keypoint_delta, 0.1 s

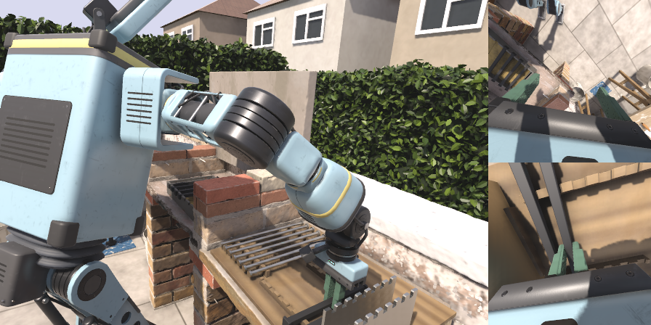R 223 469 568, -1 100 2, -52 -2 86, 14. L -563 106 1220, 0 100 0, -91 0 41, 110. Base. Camera 506, 1 26 97, 100 -5 0

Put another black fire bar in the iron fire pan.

R500495500493499511507499488 L500500500
